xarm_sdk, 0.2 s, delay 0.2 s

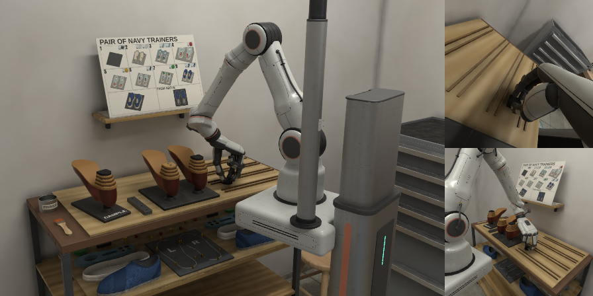R 486 -131 44, -2 2 -100, -27 -96 -2, 17, tips 21 49 176, 33 85 177, 9 89 178, -14 61 80, -31 59 73. Base. Camera -713 1256 717, 63 -72 -29, -75 -66 0
arm.set_servo_cartesian([486.2, -130.7, 44.3, -179.0, 1.6, -15.7])
arm.set_gripper_position(103)
arm.move_thumb(21.3, 49.0, 175.5)
arm.move_index(33.4, 84.9, 176.7)
arm.move_middle(8.7, 88.9, 177.7)
arm.move_ring(-14.5, 61.0, 80.0)
arm.move_little(-31.2, 59.1, 72.9)
base.move(0.0, 0.0, 0.0)

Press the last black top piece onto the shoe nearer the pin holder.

arm.set_servo_cartesian([486.7, -130.2, 48.4, -179.0, 1.6, -15.7])
arm.set_gripper_position(12)
arm.move_thumb(22.3, 56.3, 173.5)
arm.move_index(33.2, 83.4, 176.3)
arm.move_middle(8.3, 84.1, 175.8)
arm.move_ring(-15.1, 61.6, 79.1)
arm.move_little(-30.9, 59.0, 72.5)
base.move(0.1, 0.1, 0.0)
